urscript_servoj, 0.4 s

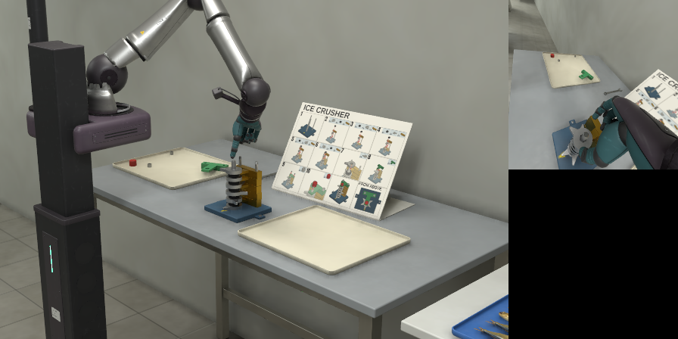R joints 28 51 -42 103 -118 -83 42, 320 -250 193, -18 20 -96, 75 66 -1, 38, tips 15 10 124, 15 83 125, 6 44 72, -10 41 62, -21 39 58. Torso joints 860. Base. Camera -1142 -1862 813, 66 69 -30, 72 -69 0
servoj([0.4877, 0.8937, -0.7350, 1.7924, -2.0545, -1.4415, 0.7351])
rq_move(154)
set_thumb([0.015, 0.010, 0.124])
set_index([0.015, 0.083, 0.125])
set_middle([0.006, 0.044, 0.072])
set_ring([-0.010, 0.041, 0.062])
set_little([-0.021, 0.039, 0.058])
set_torso([0.860])
set_base([0.000, 0.000, 0.0000])

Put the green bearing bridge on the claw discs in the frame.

servoj([0.4766, 0.8638, -0.7506, 1.7950, -2.0745, -1.4600, 0.7573])
set_thumb([0.015, 0.011, 0.124])
set_middle([0.006, 0.044, 0.073])
set_ring([-0.010, 0.040, 0.065])
set_little([-0.021, 0.039, 0.059])
